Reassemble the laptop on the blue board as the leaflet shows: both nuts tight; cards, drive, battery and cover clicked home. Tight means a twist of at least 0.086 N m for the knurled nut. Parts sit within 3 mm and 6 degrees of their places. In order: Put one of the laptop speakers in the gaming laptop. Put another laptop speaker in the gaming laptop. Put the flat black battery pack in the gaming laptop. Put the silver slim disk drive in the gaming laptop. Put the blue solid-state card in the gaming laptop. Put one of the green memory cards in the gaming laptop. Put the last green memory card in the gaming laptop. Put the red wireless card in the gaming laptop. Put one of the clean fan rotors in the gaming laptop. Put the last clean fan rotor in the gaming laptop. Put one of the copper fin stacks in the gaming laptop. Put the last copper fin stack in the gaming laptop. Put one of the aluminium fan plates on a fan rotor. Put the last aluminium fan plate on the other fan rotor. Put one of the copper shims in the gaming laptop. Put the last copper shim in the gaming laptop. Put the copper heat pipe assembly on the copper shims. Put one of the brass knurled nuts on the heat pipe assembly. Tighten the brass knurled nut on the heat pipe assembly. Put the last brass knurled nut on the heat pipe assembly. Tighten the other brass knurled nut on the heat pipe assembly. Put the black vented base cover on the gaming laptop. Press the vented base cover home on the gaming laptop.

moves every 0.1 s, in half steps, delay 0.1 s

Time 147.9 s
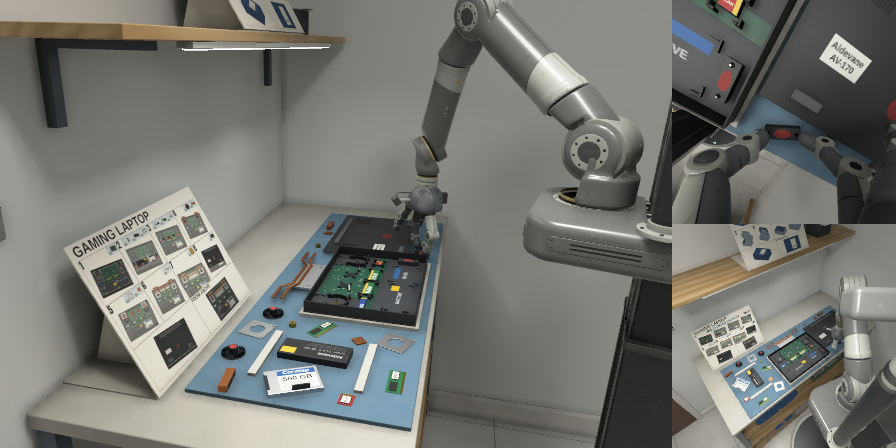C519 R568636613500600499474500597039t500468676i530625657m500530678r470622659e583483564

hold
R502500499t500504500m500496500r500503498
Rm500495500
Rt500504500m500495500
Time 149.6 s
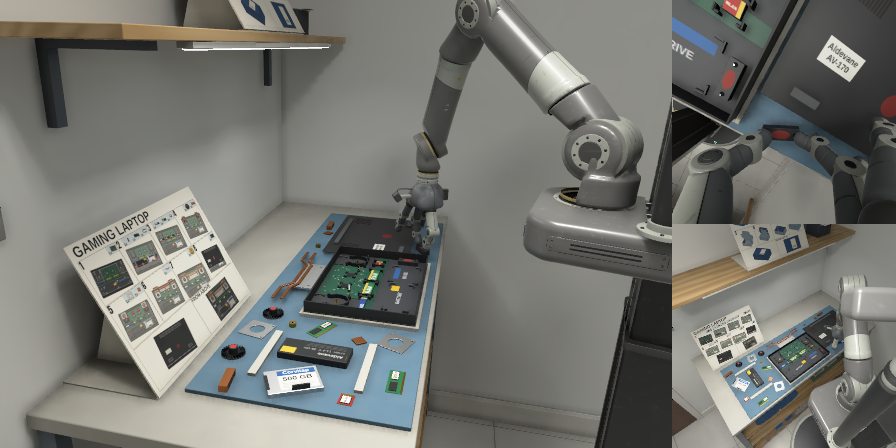C519 R568632613499600500474500597029t500472676i530610668m500524678r470605672e583480561

R500492500i500492505e501496496
Ri500492505e499498498
Ri500492504r500500499
Ri500495503r500497502
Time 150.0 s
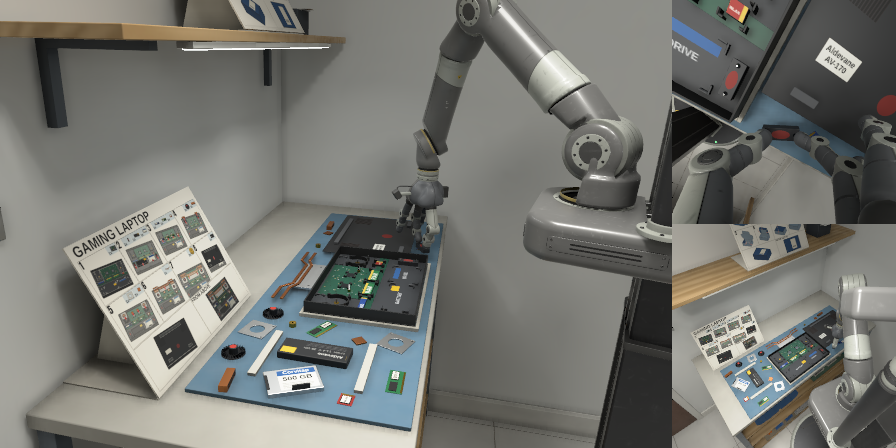C519 R568631613500600500474500597029t500472676i530599674m500524678r470607671e583479561

Ri500497501r500495503
Ri500497501r500494503
Ri500498501r500497501
Ri500497501r500498501
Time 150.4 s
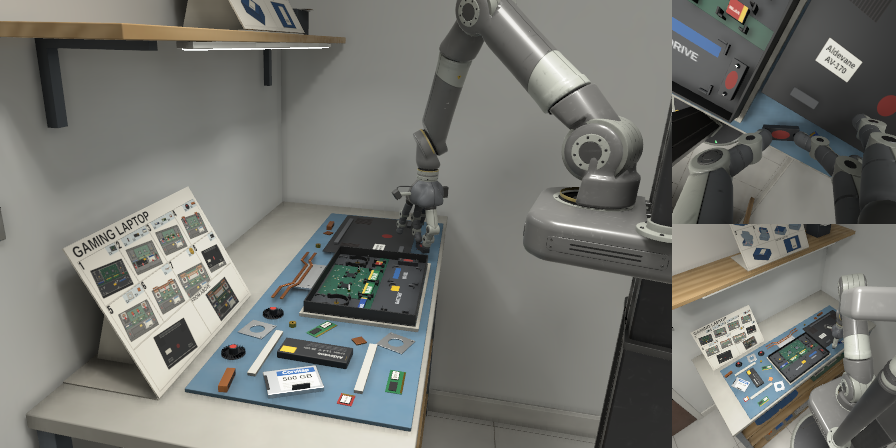C519 R568631613500600500474500597029t500472676i530597676m500524678r470601673e583479561

Rr500496502
R499496498
R497476490500504500500
R493458477502512499500
R485464440502534499500
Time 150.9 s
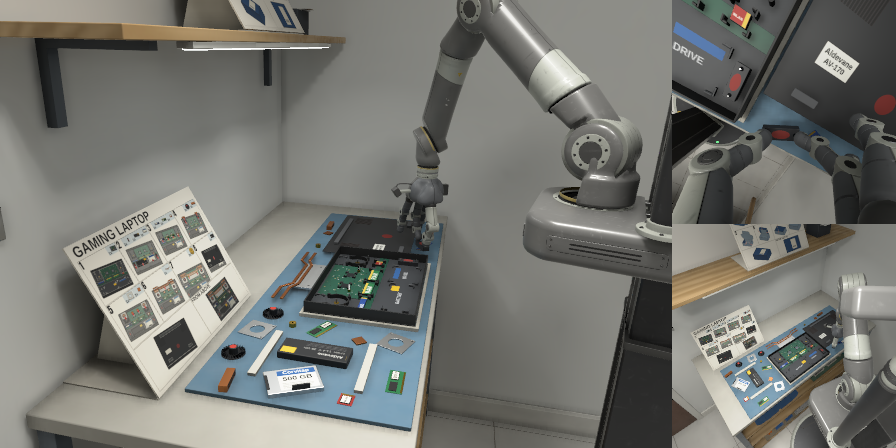C519 R568626611500600500478500598029t500472676i530594676m500524678r470597676e583476556

R475482405500560500500
R467494387499572498500
R466498383499572498500
R466500383500570500500
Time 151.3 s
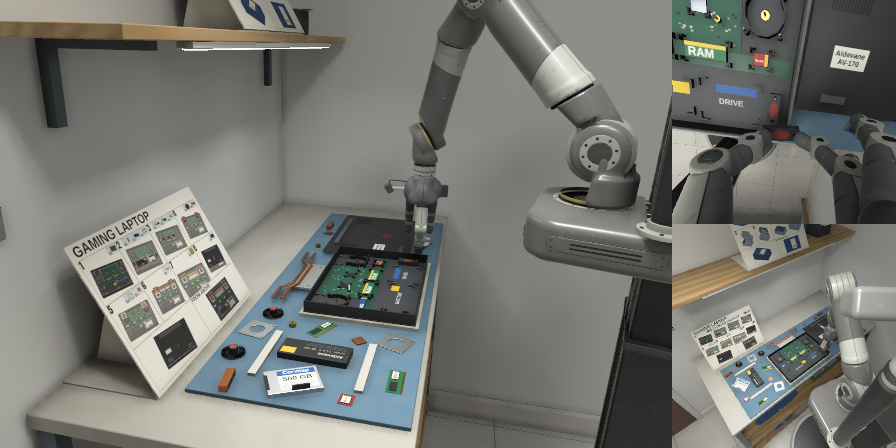C519 R561623588500600501528499596029t500472676i530594676m500524678r470597676e577471537

R467500387498568501500
R468500389498568501500
R468500390500566500500
R469500392500564500500
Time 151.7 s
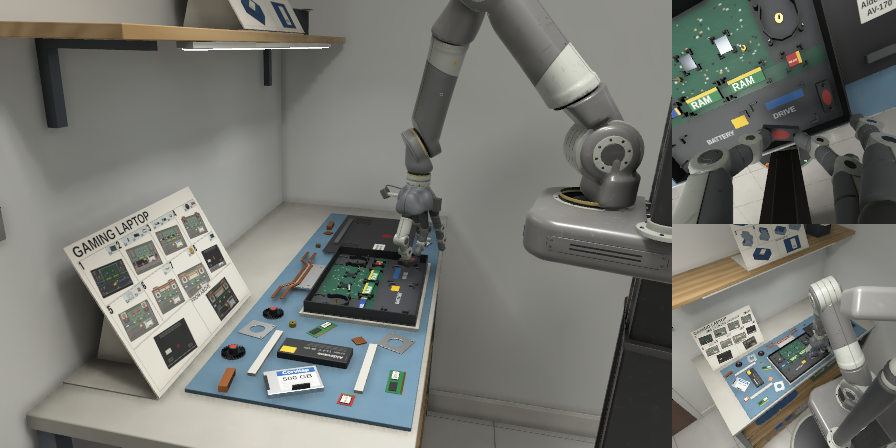C519 R553623563500600501572500569029t500472676i530594676m500524678r470597676e573469517

R470500394500564500500
R472500396500562500500
R470500396498562501500
R470500396498562501500
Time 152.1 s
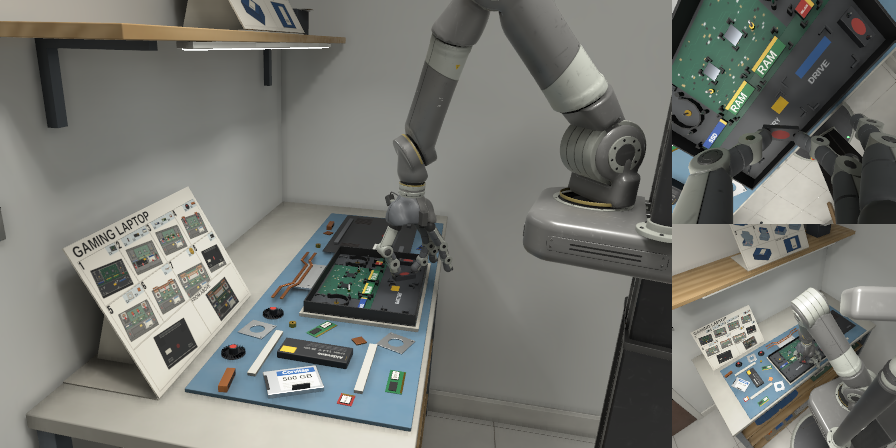C519 R546623540500600501596500527029t500472676i530594676m500524678r470597676e572470495

R472502396500562500500
R473502398500560500500
R477506421500548500500
R486512450500534500500
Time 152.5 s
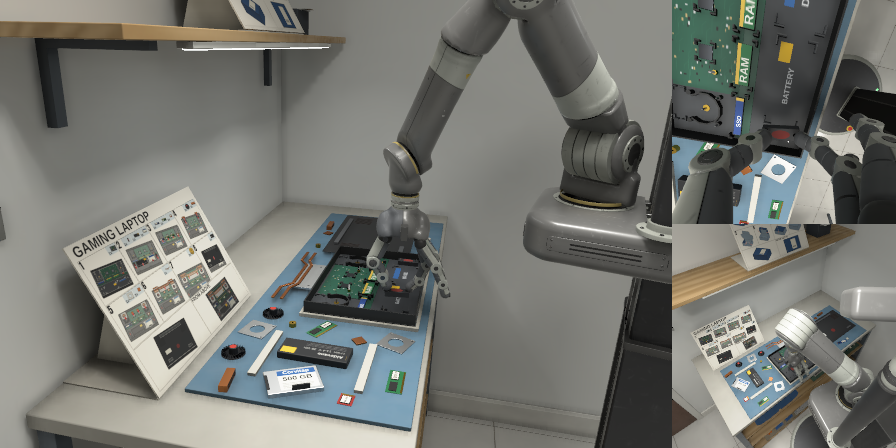C519 R540624518501600501598500480029t500472676i530594676m500524678r470597676e575474474

R491516477498518501500
R497518490
R499514498
R500508500
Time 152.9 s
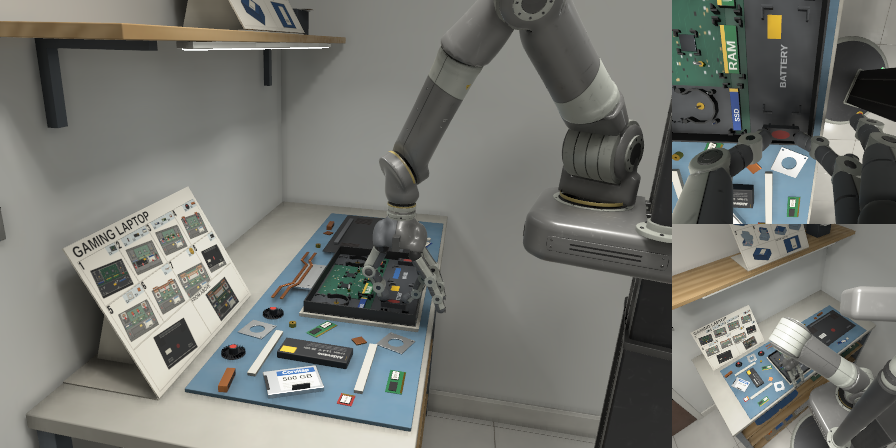C519 R539628516500600501597500475029t500472676i530594676m500524678r470597676e574477471

hold
hold
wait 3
R500502500
R502506501
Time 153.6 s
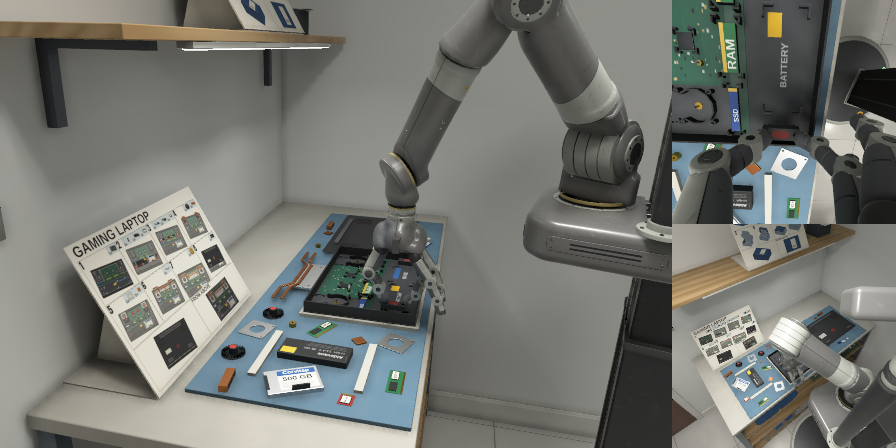C519 R539628516500600500597500476029t500472676i530594676m500524678r470597676e573478471

R502506501500498500500
R502506501
R500510500
R500514500
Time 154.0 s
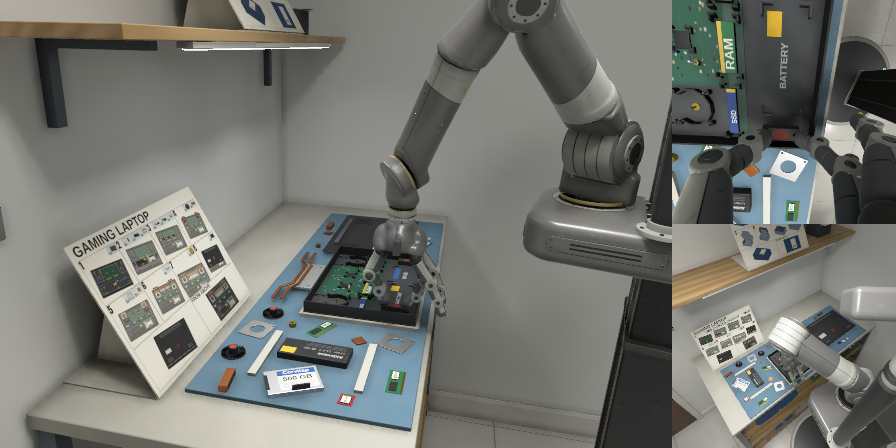C519 R539630516500600500597500476029t500472676i530594676m500524678r470597676e572478472

R500514500
R500512500
R500508500501500502500
hold
